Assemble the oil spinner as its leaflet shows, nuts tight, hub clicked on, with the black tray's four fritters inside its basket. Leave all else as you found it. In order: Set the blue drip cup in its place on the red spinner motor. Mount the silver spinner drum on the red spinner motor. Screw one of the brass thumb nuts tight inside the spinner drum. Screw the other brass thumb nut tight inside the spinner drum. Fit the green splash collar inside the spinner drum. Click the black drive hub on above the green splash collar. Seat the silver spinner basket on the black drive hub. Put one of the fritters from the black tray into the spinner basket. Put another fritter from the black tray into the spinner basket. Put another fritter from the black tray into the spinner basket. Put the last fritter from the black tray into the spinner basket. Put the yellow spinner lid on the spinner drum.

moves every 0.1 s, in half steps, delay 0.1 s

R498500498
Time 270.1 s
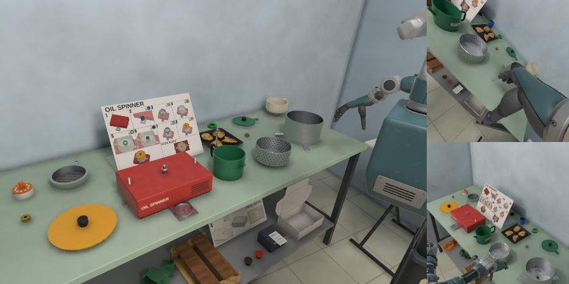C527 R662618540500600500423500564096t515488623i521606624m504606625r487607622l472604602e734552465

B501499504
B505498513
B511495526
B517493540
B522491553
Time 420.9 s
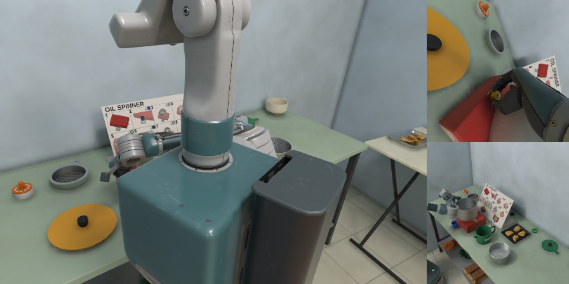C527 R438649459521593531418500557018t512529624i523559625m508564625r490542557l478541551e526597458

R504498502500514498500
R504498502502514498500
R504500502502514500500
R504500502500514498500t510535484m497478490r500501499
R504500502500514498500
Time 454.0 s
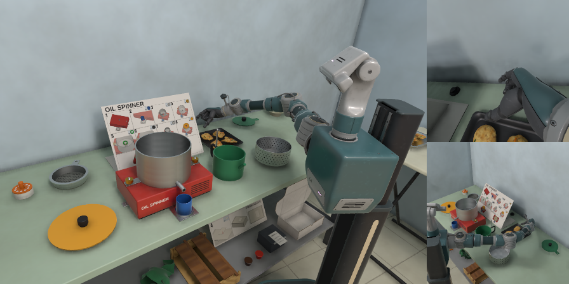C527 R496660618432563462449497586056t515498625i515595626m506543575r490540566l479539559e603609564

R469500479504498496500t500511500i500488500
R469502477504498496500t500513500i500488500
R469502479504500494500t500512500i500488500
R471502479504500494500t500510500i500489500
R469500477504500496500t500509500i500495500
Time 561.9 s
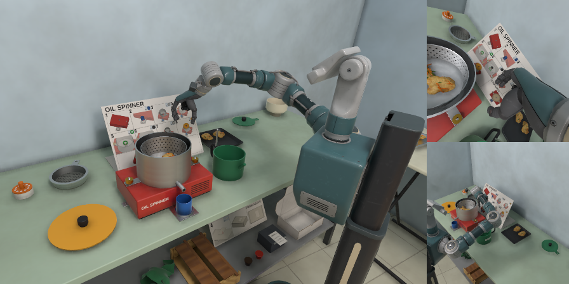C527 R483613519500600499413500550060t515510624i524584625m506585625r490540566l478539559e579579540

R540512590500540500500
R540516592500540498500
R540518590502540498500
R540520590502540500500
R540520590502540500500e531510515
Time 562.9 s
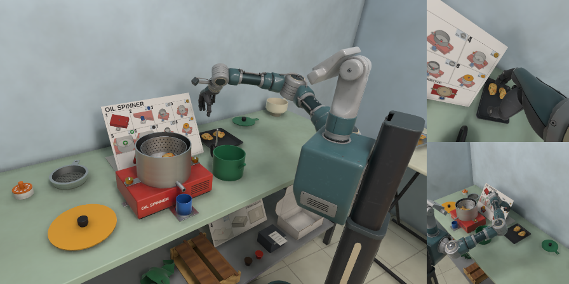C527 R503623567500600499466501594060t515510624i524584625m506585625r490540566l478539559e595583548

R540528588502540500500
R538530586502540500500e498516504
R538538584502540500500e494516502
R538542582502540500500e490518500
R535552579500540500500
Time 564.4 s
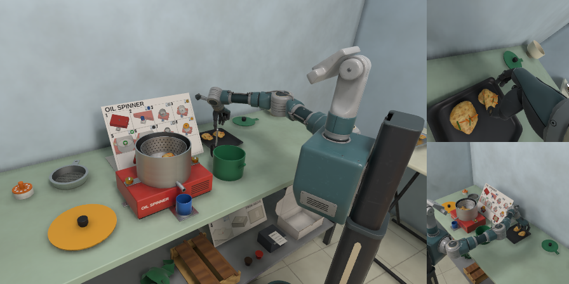C527 R521658608500600500542500591060t515510624i524584625m506585625r490540566l478539559e586602548

hold
hold
hold
R500514496500508500500t500499500
R498530496500516500500
R496542496500514500500
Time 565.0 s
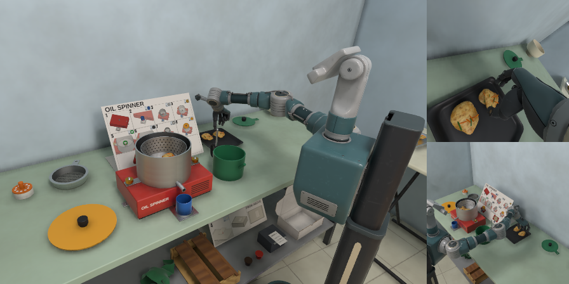C527 R521660607500600500545500589060t515509624i524584625m506585625r490540566l478539559e585602547

R498542496
R502534498500502500500
R502524498
R500510496
hold
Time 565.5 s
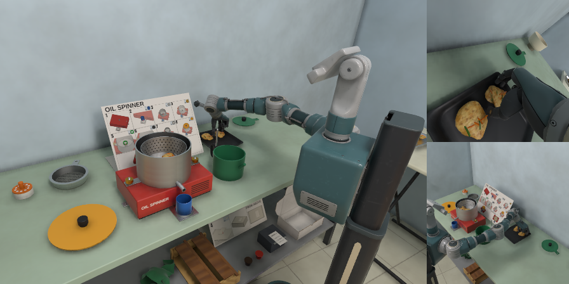C527 R520669608500600500550500587060t515509624i524584625m506585625r490540566l478539559e581608545

hold
R504498498
hold
R502500498
R500502496
R500502496
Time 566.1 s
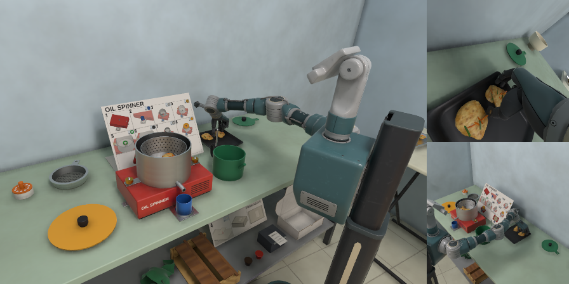C527 R520669608500600500550500587060t515509624i524584625m506585625r490540566l478539559e581608545

R502502496
R502502498
R502504498
R500502496
hold
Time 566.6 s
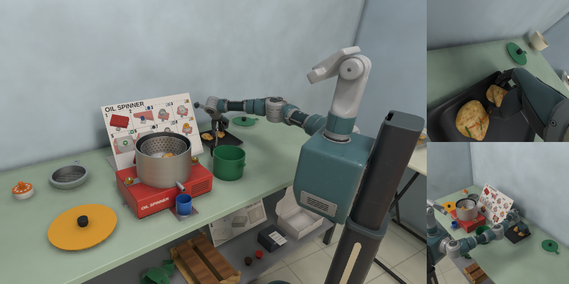C527 R520671608500600500550500587060t515509624i524584625m506585625r490540566l478539559e581609545

R502498496
hold
R502498498
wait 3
R504498494t500506500i500495500m500495500
R506498494t500512500i500489500m500489500
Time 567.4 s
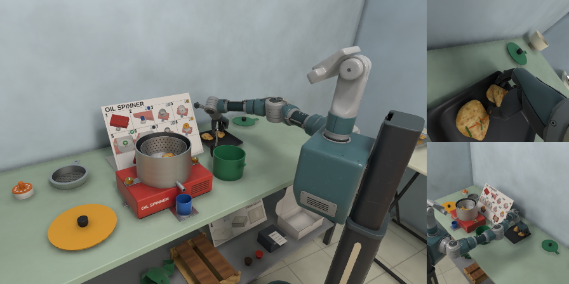C527 R520671607500600500550500587060t515509624i524584625m506585625r490540566l478539559e581609545

Rt500513500i500488500m500488500
Rt500507500i500493500m500492500
Rt500503500i500499500m500499500
Rt501508499i500497499m500497499r500500497l501500498
R502498496t501511498i499495499m500495498
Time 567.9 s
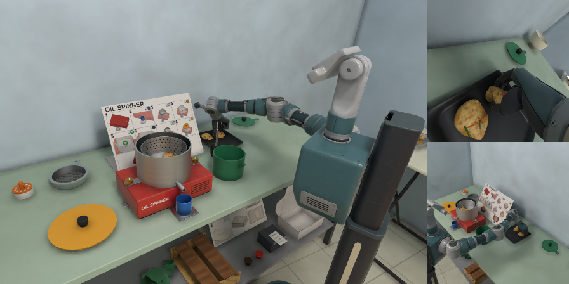C527 R521671607500600500550500587038t515520624i524574625m506574625r490540566l478539559e582609546

Ri499494499r500500497l501500497
Rt500508499i499495500m500495499r500500497
Rt500507499i500496500r500500497l501500498
Ri500496500m500496500r500500497l500500498
R502494496t500507498i500495499m500495499r500500497l500500498
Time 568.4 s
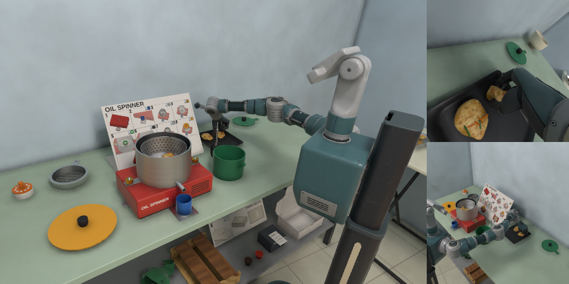C527 R521671607500600500550500587026t515528623i523569625m507569624r490540561l479539555e582609546

R502482498t500507499l500500498
R500468498t500504500m500497500r500501497l500501498
R500448496500494500500t500501500i500499500r500501498
R500430492500490500500r500502499l500501499
R497410488500484500500t500501500r500502501l500500501
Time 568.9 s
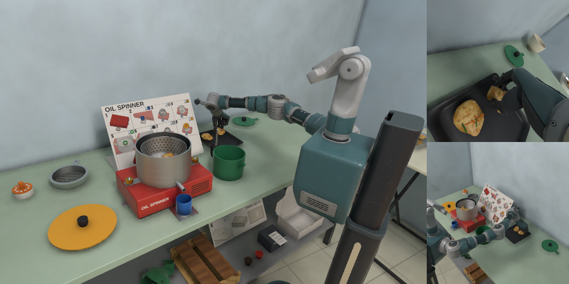C527 R521663607500600500547500588024t515528624i523567625m507568625r490540558l478540553e583606546

R493400480500478500500t500501500m500499500r500501502l501500502
R489394466500474500500t500501500i500499500r500500503l501499503e524446507
R482394453500474500500t500501500r500499503e520444501
R473402437500474500500r500499503l500499502
R467412425500472500500t500501500i500499500r500500503l500500502
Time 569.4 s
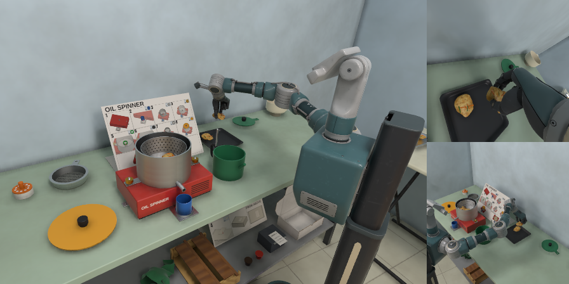C527 R518638600500600500529500596026t515526624i524567625m507568625r490541561l479540555e590593549

R464426413500472500500r500500502l500500502
R462436406500474500500m500499500r500500502
R458448400500474500500l500500501e485474489
R455458396498474498500e479474485
R453468394498472500500e473476483
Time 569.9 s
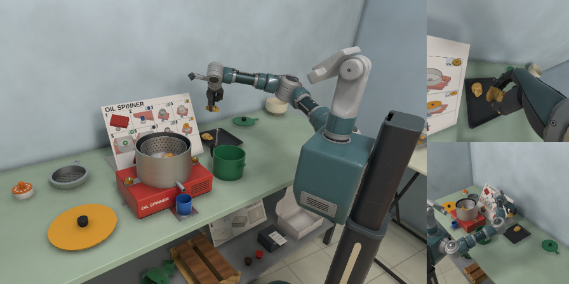C527 R508622577500600500506500600027t514525625i524567625m507568625r490541564l479540558e590585547

R453476392500472500500
R453482392500474500500
R453484390500474500500
R453488392498474500500r500500501l500500501
R455488392500472500500e459488472
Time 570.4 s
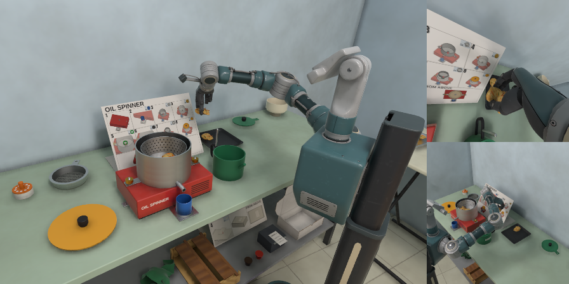C527 R496617551500600500482500598027t514525625i524567625m507568626r490541564l478540558e582581542

R453488390500472500500e457486468
R453488390500474500500e454488464
R453488390498474500500e452494462
R453488392498474500500e452492458
R453488390500472500500e452492454
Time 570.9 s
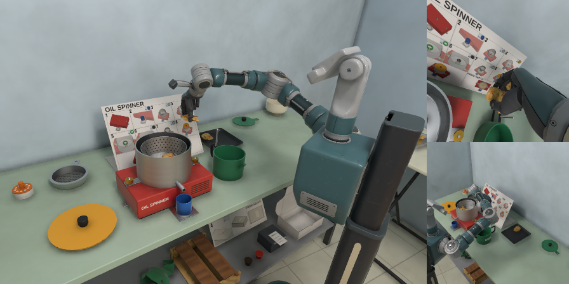C527 R484614524500600500460500592027t514525625i524567625m507568626r490541565l478540559e571578534

R453490390500472500500e452494450
R453494390500474502500e450498446
R453496390500474502500e452498444
R453500390500474500500e451504440
R453504390500472500500e453506438
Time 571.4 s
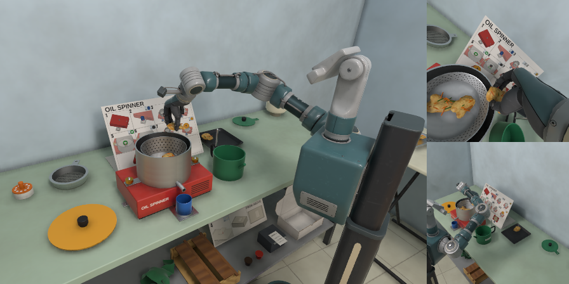C527 R472612496500600500439500580027t514525625i524567625m507568626r490541565l478540559e559576521

R455514396500474500500e459510440
R462524406500476502500
R473540433500482502500
R484548461500486502500
R493546484498492500500
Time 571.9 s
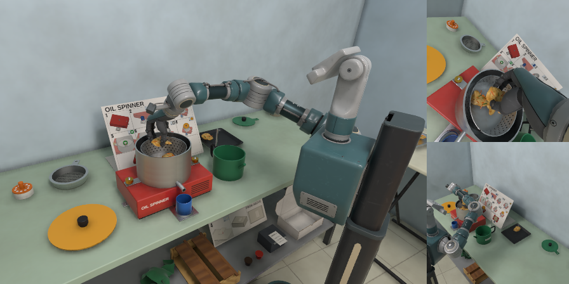C527 R462619474500600500425500566027t514525625i524567625m507568626r490541565l478540559e549579507

R500534494
R502520498
hold
hold
hold
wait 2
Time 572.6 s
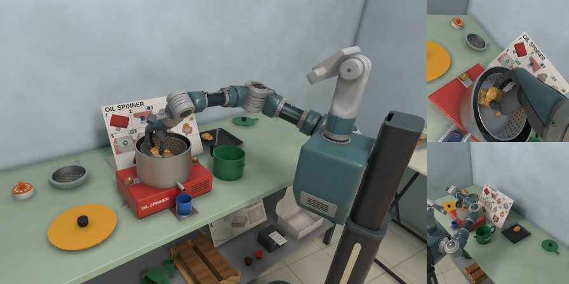C527 R461625473500600500423501564027t514525625i524567625m507568626r490541565l478540559e548583507

R504500500
hold
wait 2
R498510494
R496520490
R495532488
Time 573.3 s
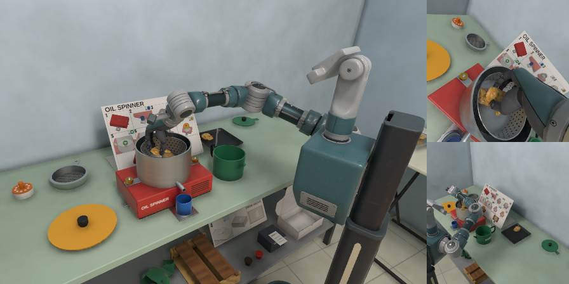C527 R461625473500600500423500564027t514525625i524567625m507568626r490541565l478540559e548583507

R498534492
R500530494e496512498
R500522496e498506498
R502510498
hold
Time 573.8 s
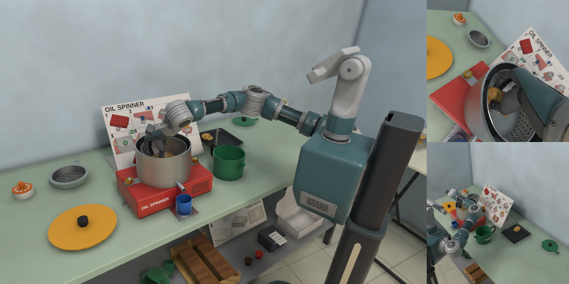C527 R460633472500600500423500564027t514525625i524567625m507568626r490541565l478540559e546587506

hold
hold
Rt501501500
Rt501498500i500503500m500502500
Rt500493500i500508500m500508500r500500501
Rt500490500i500512500m500511500l501499501
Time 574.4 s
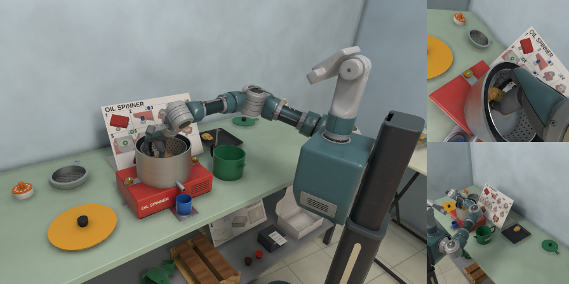C527 R460634472500600500423500564029t515524625i524568625m507568626r490541565l478540559e546587506

Rt500491500m500509500
hold
hold
hold
hold
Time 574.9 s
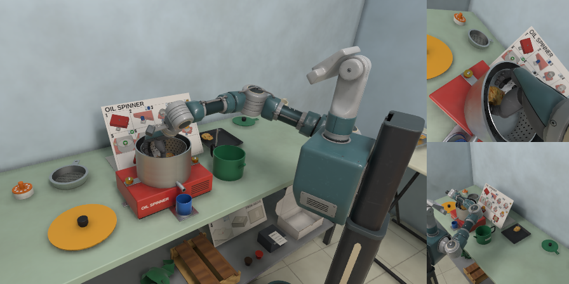C527 R460633472500600500423500564051t515514625i524580625m507580626r490541566l479539560e546587506

R502496498
R502492498
R502480498
R502468500
R502448502500498500500
R504434510500496500500
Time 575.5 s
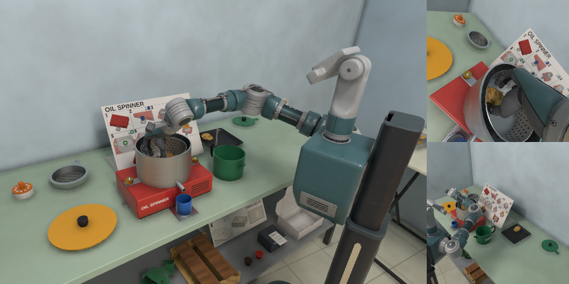C527 R461630472500600500423501564051t515514625i524580625m507580626r490541566l479539560e547585506

R514428535500492502500
R525434565500488500500e538470552
R536452593500488500500e551482574
R541472604500488500500e560498583
R543486608500486500500e566508585
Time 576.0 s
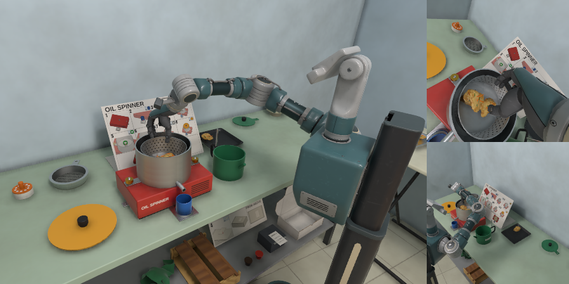C527 R465614483500600500419500558051t515514625i524580625m507580626r490541566l479539560e554578515

R543490610500486500500e568510579
R543490608500486500500e567514571
R543492608500486500500e567518565
R541492608502486500500e567518557
R541492608500488500500e566520551
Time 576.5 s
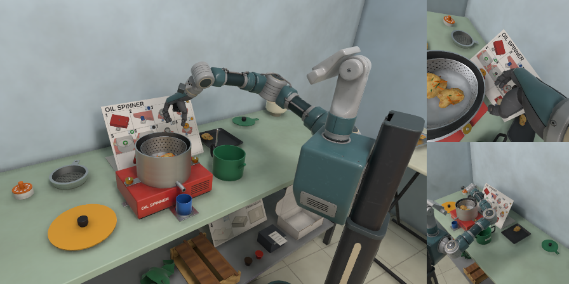C527 R475612512500600500412500548051t515514625i524580625m507580626r490541566l479539560e571581535

R543492608500488500500e560518543
R543490610500488500500e558516538
R543490608502486500500
R541492608500486500500
R541492608500486500500
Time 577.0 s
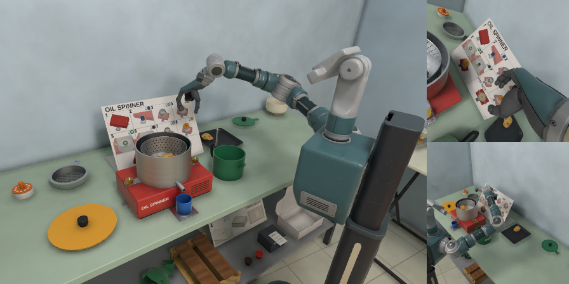C527 R486610540500600500407500538051t515514625i524580625m507580626r490541566l479539560e587585546

R541490608500488500500
R541490608502488500500e529510513
R541492608502486500500e518504509
R543492610500486500500e514502503
R543496606500486500500
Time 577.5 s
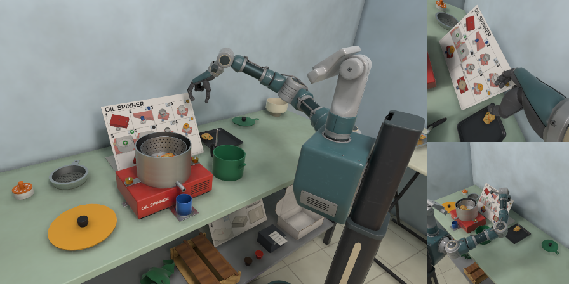C527 R496608568500600500404500527051t515514625i524580625m507580626r490541566l479539560e596588550

R538518600502488500500
R534546587502486500500
R527580567502486500500
R520600545500486500500
R513612527500488500500
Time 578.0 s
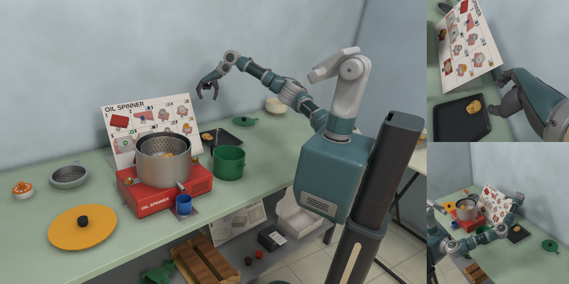C527 R505616593500600500401500515051t515514625i524580625m507580626r490541566l479539560e596593551

R509614516500488500500
R504612508502488500500e504550502
R502606504502488500500
R502592500502490502500
R502578498500492502500
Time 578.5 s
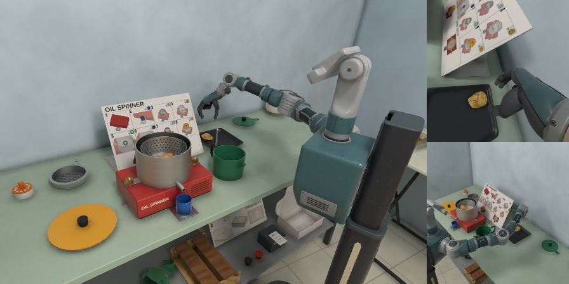C527 R507644598500600500400500504051t515514625i524580625m507580626r490541566l479539560e597606552

R502556498500494500500
R502536496
R500518494
R502506496
hold
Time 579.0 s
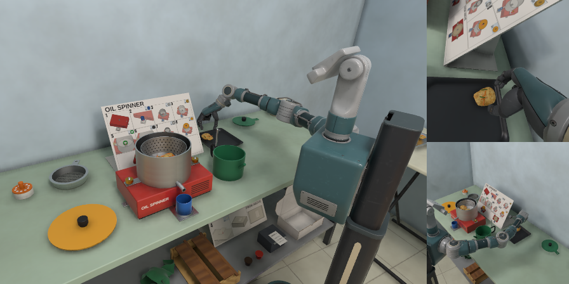C527 R507658598500600500400500499051t515514625i524580625m507580626r490541566l479539560e596613551

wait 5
R500498494
hold
hold
hold
R500508496t500496500i500505500m499505500
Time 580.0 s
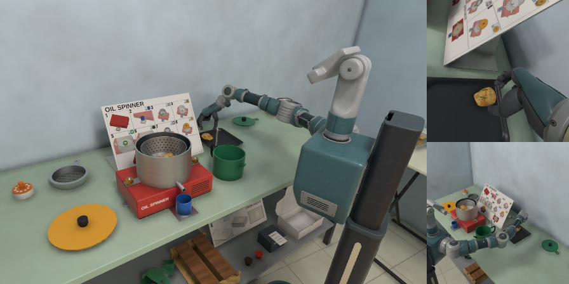C527 R507658598500600500400500499051t515514625i524580625m507580626r490541566l479539560e596613551

R498518496t500490500i500510500m499510500
R494530496t500488500i500512500m500512500
R494534496
R496536496
R500534496
